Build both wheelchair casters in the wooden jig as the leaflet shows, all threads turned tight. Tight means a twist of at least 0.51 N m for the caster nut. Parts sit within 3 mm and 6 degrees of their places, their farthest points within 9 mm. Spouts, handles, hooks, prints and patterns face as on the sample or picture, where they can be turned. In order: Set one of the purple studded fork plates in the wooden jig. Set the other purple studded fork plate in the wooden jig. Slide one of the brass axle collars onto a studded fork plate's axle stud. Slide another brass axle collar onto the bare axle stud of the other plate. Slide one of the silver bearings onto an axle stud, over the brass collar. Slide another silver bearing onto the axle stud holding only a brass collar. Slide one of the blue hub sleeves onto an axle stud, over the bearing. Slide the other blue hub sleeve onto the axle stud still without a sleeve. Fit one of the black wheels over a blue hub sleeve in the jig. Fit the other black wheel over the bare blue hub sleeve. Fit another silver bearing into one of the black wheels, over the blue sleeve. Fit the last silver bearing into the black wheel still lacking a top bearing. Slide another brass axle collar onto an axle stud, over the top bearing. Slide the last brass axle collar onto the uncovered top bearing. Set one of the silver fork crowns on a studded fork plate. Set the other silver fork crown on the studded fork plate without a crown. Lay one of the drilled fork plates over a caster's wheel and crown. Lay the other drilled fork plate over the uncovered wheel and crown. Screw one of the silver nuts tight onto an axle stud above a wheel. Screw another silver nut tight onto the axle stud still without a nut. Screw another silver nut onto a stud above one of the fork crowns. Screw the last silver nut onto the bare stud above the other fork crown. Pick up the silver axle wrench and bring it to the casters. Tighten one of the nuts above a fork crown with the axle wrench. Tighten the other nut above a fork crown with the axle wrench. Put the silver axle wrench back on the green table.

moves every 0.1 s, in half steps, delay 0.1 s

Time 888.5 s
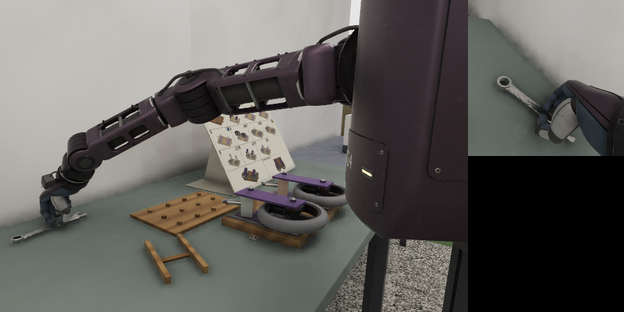C512 R405577415499600497412500548004t515525590i515547591m505536562r492534555l482533549e488504406

Ri501495498m500500497l500500498
Rt500505498i501494497m500500497r500500498l501500498
Rt500506498i501493497r500500498
Rt501507497i502492496m500500497r500500498l501501498
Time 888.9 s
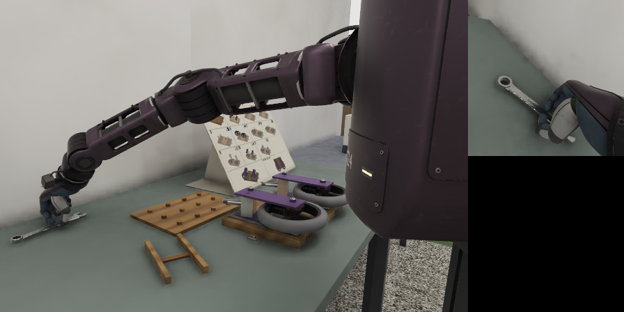C512 R405576415499600497412500548004t515526590i515548592m506537558r492534552l482533547e488504406

hold
R502498498m500500497r500500498l500500498
R502496498
R502494500
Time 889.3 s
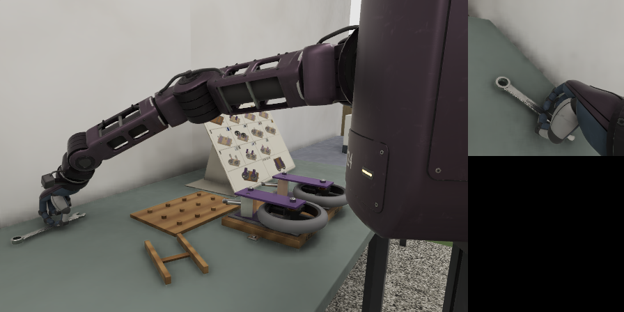C512 R405576415499600497412500548003t515526590i517547592m506537555r492534550l482534545e488504406

R502490500m500501498r500501498l500501499
R502484498
R502478496
R502476496
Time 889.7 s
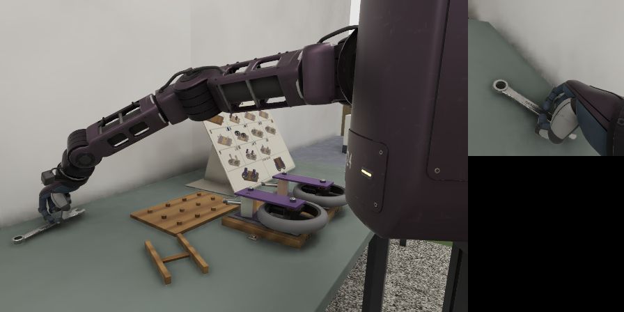C512 R405574415499600497412500548004t515526591i517547592m506537553r492535548l482535544e488503407

R502478498
R502486498r500501499l500501499
hold
hold
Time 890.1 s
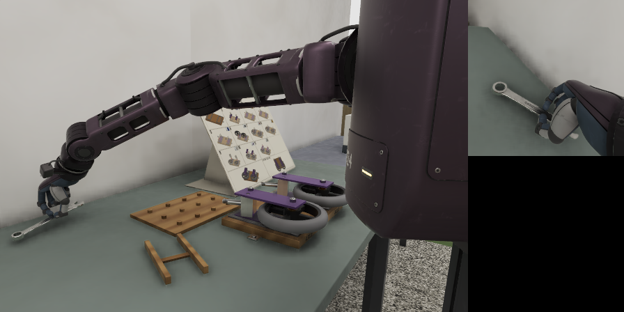C512 R405571415499600497412500548004t515526591i517547592m506538553r492535548l482535543e489500408

R502494500
R502492500
R502490498
R502488498
R502486498
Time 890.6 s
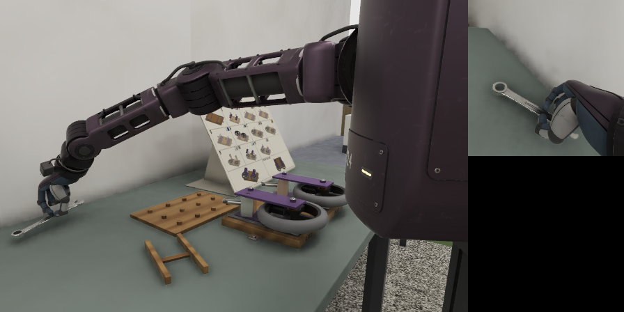C512 R405570415499600497412500548004t515526591i517547592m506538553r492536547l482536543e489500409

R502486498
hold
hold
hold
